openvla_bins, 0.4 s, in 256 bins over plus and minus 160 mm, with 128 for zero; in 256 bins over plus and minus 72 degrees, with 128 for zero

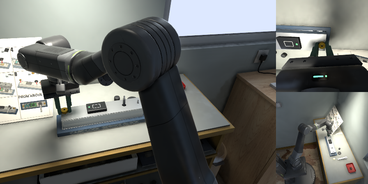R -257 61 745, -7 82 57, -90 19 -39, 22. Base. Camera 587, 7 -81 -58

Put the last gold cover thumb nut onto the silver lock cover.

128 128 128 122 202 180 1 128 128 128
